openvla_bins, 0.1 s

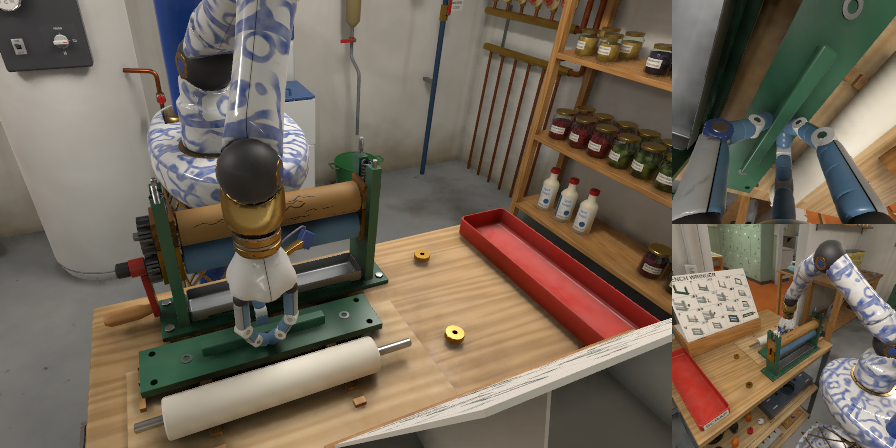R -97 156 637, 0 86 51, 39 47 -79, 6, tips 0 -22 145, 3 3 147, -6 3 145. Base. Camera 519, 2 -84 -54

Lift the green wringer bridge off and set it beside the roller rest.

128 129 128 128 128 128 16 128 105 137 146 138 147 112 138 146 128 128 128
